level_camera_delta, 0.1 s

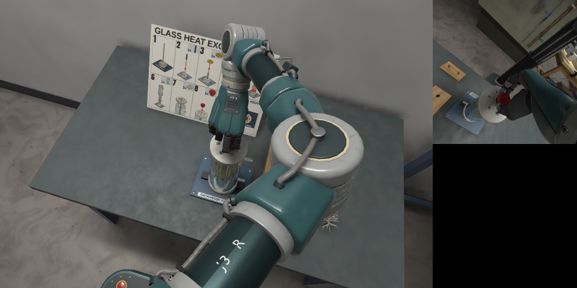R 64 604 325, 0 100 -1, -20 -1 -98, 23, tips 15 27 124, 23 64 125, 6 67 125, -10 40 63, -21 39 57. Base. Camera 918, 4 89 46, 100 -4 0

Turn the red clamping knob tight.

R500500500500534500485t503525491i498488495m500484494r500500498l501501498 B500500500
